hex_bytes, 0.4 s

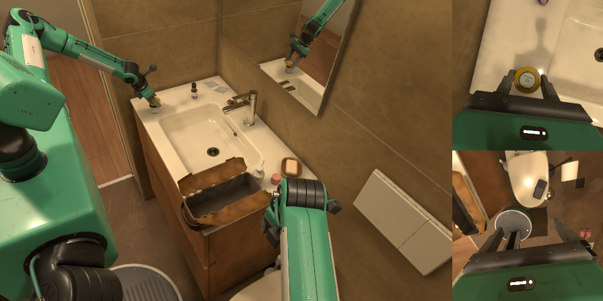R 150 638 296, 0 100 0, 49 0 -87, 110. L -301 854 1120, 32 90 30, 58 6 -81, 56. Camera 910, 3 72 69, 100 -4 0

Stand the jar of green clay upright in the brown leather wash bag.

8008008008008008000007CA81386A800800800943
